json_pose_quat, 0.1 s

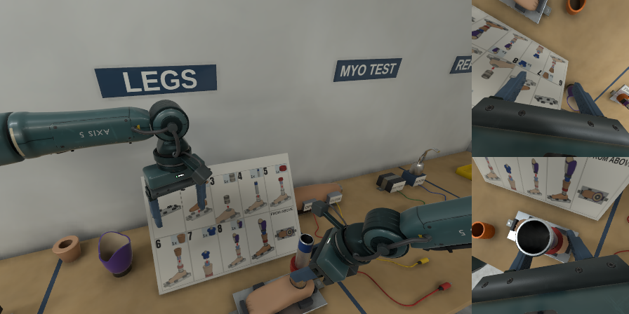R 468 -72 119, 24 49 -84, 89 -45 -1, 60. L 460 205 238, -1 1 -100, -71 70 1, 88. Base. Camera 119 17 571, 87 16 -47, 19 -98 0
{"right": {"position": [0.468, -0.072, 0.119], "rotation": [0.151, -0.817, -0.504, -0.238], "gripper": 0.060}, "left": {"position": [0.460, 0.205, 0.238], "rotation": [0.000, 0.387, -0.922, -0.007], "gripper": 0.088}, "base": [0.000, 0.000, 0.000]}

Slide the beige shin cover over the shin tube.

{"right": {"rotation": [0.166, -0.782, -0.556, -0.228]}}
